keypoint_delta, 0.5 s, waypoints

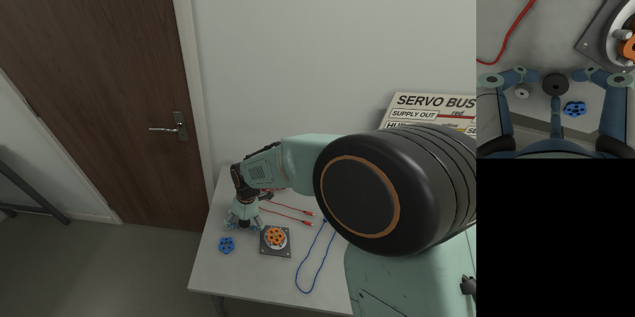R 23 611 344, -1 100 -1, -13 -1 -99, 54, tips 0 -35 135, 30 18 136, -30 18 136. Base. Camera 625, 0 66 75, 100 0 0

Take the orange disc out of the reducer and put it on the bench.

R505457497500500496501500505t500500500i500500500m500500500
